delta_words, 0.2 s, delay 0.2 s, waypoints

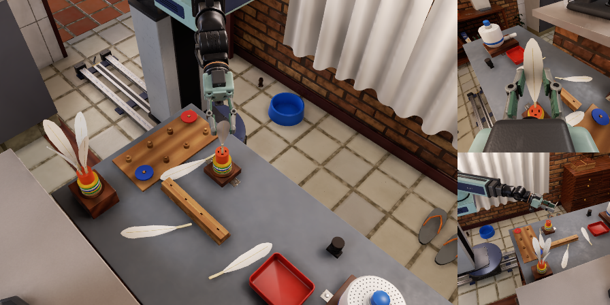R -10 702 641, 11 32 -94, -99 0 -11, 31. Base. Camera 915, 0 78 63, 100 -1 0

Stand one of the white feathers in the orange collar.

R down 3 near 2 tipaway 0 close 1 B499500500
